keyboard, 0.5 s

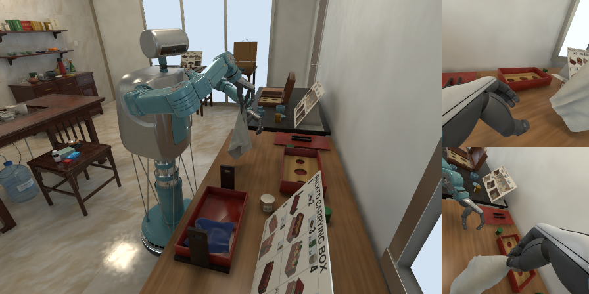R 103 318 1005, 0 100 0, 94 0 33, 0, tips 12 39 125, 20 46 124, 3 47 125. L 168 536 1201, -28 65 -70, -93 0 37, 42, tips 15 -18 124, 21 -75 126, 4 -75 125. Base. Camera 664, -1 47 88, 100 3 0

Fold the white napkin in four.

R> a9 r7 w2 q30 L> a1 f4 s4 k1 e3
